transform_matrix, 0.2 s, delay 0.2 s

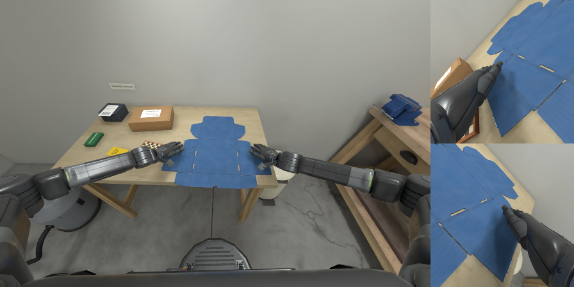R 486 -242 859, 10 3 -99, 97 23 11, 29, tips 55 104 74, 27 141 100, 4 153 102, -18 145 97, -39 120 89. L 512 213 859, 10 -4 -99, -94 33 -11, 28, tips 56 -104 74, 27 -141 100, 4 -153 102, -18 -145 98, -39 -121 88. Base. Head -1 48. Camera 71 -2 1481, 67 -1 -74, -2 -100 0
right matrix: -0.228 0.968 0.104 0.486 0.974 0.226 0.026 -0.242 0.001 0.107 -0.994 0.859; gripper: 0.029; thumb: 0.055 0.104 0.074; index: 0.027 0.141 0.100; middle: 0.004 0.153 0.102; ring: -0.018 0.145 0.097; little: -0.039 0.120 0.089
left matrix: -0.332 -0.938 0.098 0.512 -0.943 0.330 -0.039 0.213 0.004 -0.105 -0.994 0.859; gripper: 0.028; thumb: 0.056 -0.104 0.074; index: 0.027 -0.141 0.100; middle: 0.004 -0.153 0.102; ring: -0.018 -0.145 0.098; little: -0.039 -0.121 0.088
base: 0.000 0.000 0.000
head: -0.018 0.837

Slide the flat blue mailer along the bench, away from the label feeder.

right matrix: -0.227 0.968 0.108 0.478 0.974 0.226 0.025 -0.241 0.000 0.110 -0.994 0.839; thumb: 0.055 0.103 0.074; index: 0.026 0.144 0.097; middle: 0.004 0.153 0.103; little: -0.040 0.122 0.086
left matrix: -0.331 -0.939 0.097 0.504 -0.944 0.329 -0.038 0.213 0.004 -0.104 -0.995 0.839; gripper: 0.029; index: 0.026 -0.144 0.097; middle: 0.004 -0.152 0.103; little: -0.040 -0.122 0.085
